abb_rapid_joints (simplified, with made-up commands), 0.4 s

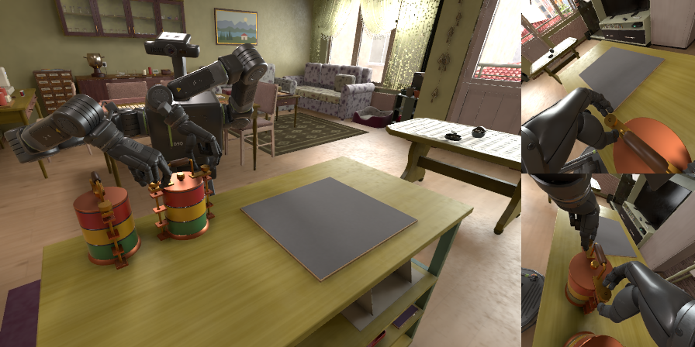R joints 104 42 -71 87 117 -82 -20, 510 -130 184, -20 6 -98, 30 95 0, 34, tips 15 23 124, 24 71 126, 6 72 126, -10 41 64, -22 39 59. L joints 144 -1 -112 93 115 -104 168, 447 14 185, 21 -2 -98, -9 -100 0, 34, tips 15 -22 124, 23 -71 125, 6 -71 125, -10 -40 64, -21 -39 59. Torso joints 169. Base. Camera 1186 -70 508, -85 30 -43, 33 94 1
T_ROB_R: MoveAbsJ [104.2,42.2,-70.7,86.7,116.8,-82.2,-20.1], v10, fine, tool0;
T_ROB_R: g_MoveTo 33.6;
T_ROB_R: Set_thumb [15.0,22.6,124.4];
T_ROB_R: Set_index [24.1,70.8,125.5];
T_ROB_R: Set_middle [6.1,71.5,125.5];
T_ROB_R: Set_ring [-10.2,40.7,64.2];
T_ROB_R: Set_little [-21.6,39.3,59.5];
T_ROB_L: MoveAbsJ [144.0,-0.9,-111.8,93.4,114.8,-104.1,167.8], v10, fine, tool0;
T_ROB_L: g_MoveTo 33.5;
T_ROB_L: Set_thumb [14.9,-22.3,124.3];
T_ROB_L: Set_index [23.4,-70.6,125.2];
T_ROB_L: Set_middle [6.4,-71.1,125.5];
T_ROB_L: Set_ring [-10.1,-40.3,64.3];
T_ROB_L: Set_little [-21.4,-39.0,59.1];
Set_torso [168.9];
Set_base [0.0,0.0,0.0];

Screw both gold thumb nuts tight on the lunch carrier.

T_ROB_R: MoveAbsJ [103.7,40.9,-70.1,84.4,118.3,-84.7,-24.7], v30, fine, tool0;
T_ROB_R: g_MoveTo 33.7;
T_ROB_R: Set_thumb [15.1,22.5,124.5];
T_ROB_R: Set_ring [-10.2,40.8,65.6];
T_ROB_R: Set_little [-21.2,39.1,59.7];
T_ROB_L: MoveAbsJ [143.7,-1.8,-112.2,91.6,116.5,-105.3,170.0], v20, fine, tool0;
T_ROB_L: g_MoveTo 33.8;
T_ROB_L: Set_thumb [15.1,-22.2,124.3];
T_ROB_L: Set_index [23.4,-70.5,125.2];
T_ROB_L: Set_middle [6.5,-71.2,125.5];
T_ROB_L: Set_ring [-10.1,-40.3,65.7];
T_ROB_L: Set_little [-20.9,-38.9,58.9];
